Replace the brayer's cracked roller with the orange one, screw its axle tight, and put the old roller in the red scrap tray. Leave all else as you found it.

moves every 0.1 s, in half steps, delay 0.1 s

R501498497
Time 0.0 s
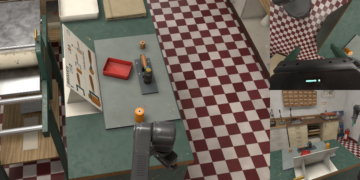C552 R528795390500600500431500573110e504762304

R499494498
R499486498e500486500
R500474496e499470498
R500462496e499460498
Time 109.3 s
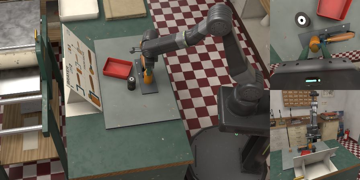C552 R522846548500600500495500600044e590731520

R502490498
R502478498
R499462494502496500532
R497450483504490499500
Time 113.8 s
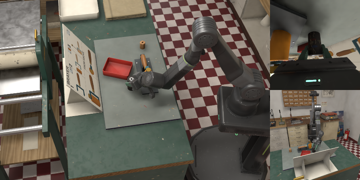C552 R498858540450570551428500430044e575741512

R502500500500500500490
R502500500500500500490
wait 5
R502486500
R502468500
R502440500
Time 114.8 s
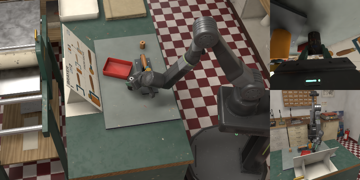C552 R498854540450570551428500430044e578739511

R499422506
R480434533502504500500
R460460564502508502500
R448484582500508500500
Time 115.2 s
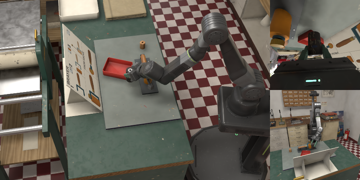C552 R493843547451570553426500432044e583735512

R445496587
R448500582500504500500
R456500573
R468498551
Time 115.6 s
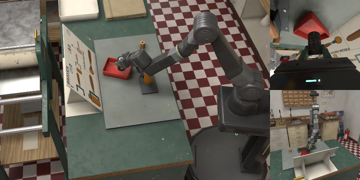C552 R481843565454570554424500435044e575742520

R480498531502500502500
R491498515
R499498504
hold
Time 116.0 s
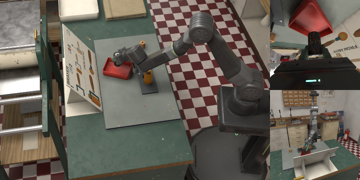C552 R478843570453570554424500435044e573744522

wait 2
R502508498
R502520498
R502538500
R502548500
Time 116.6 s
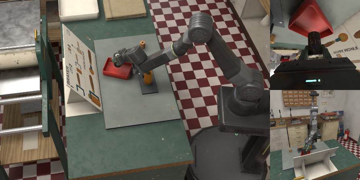C552 R478846570453570554424500435044e571746523

R502546498
R502536498
R502524500
R502514500500500500520
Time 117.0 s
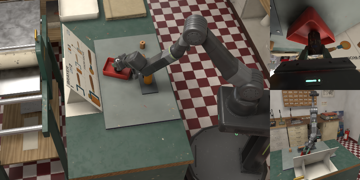C552 R478856570453570554424500435044e567750525

R502504498
hold
hold
hold
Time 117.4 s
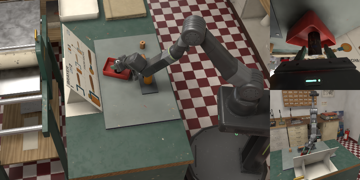C552 R478857570453570554424500435064e567751525

hold
R505492495
R512482490
R520466479
R528450471500500500526
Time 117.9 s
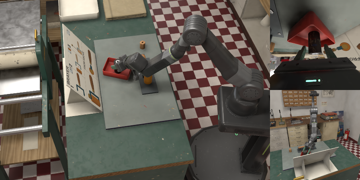C552 R480854567453570554424500435064e570747523

R533438464
R536430458
R536424460
R534424462
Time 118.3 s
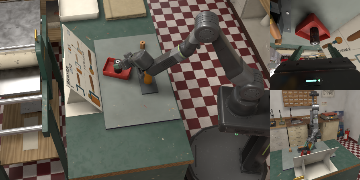C552 R488838559453570554424500435090e581736516

R531432467
R526442472
R518460481
R512476490
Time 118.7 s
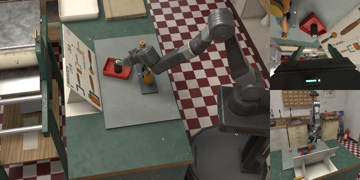C552 R493826553453570554424500435090e591729512

R505488495
hold
hold
hold
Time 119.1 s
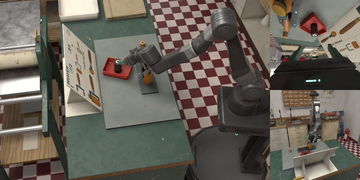C552 R493825552453570554424500435090e592729511

hold
hold
hold
hold
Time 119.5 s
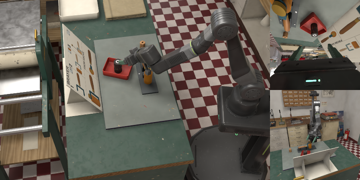C552 R493825552453570554424500435090e593729511

hold
hold
hold
hold
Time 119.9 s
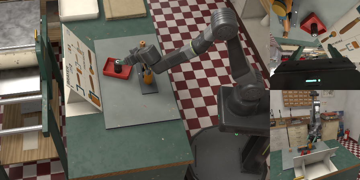C552 R493825552453570554424500435090e593729511

done
